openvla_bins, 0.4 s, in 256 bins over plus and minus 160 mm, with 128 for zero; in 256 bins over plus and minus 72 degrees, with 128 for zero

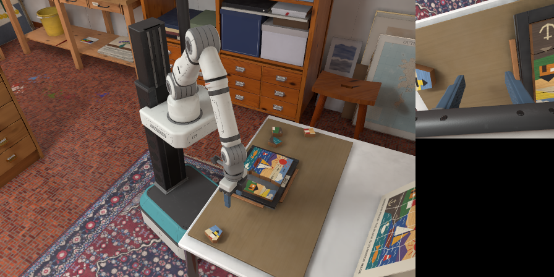R 95 221 1269, 4 76 65, 62 -53 58, 63. Base. Camera 1078, -4 -76 -65

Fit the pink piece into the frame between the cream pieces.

92 171 89 129 136 135 145 128 128 128
